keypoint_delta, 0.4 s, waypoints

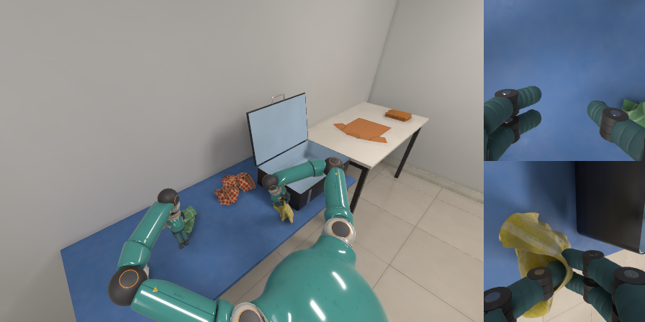R 212 868 896, 40 85 34, 65 -53 55, 0, tips 0 -7 145, 12 5 147, -12 6 147. L -272 808 616, 0 100 1, -64 -1 76, 40, tips 0 29 146, 12 -28 147, -12 -28 146. Base. Camera 1011, -1 56 83, 100 1 0

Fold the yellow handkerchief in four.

R491549481528476525525470523t500533478i500474484m500473484 L500500500497501504502501497t500501499i500500500m500500500 B500500500
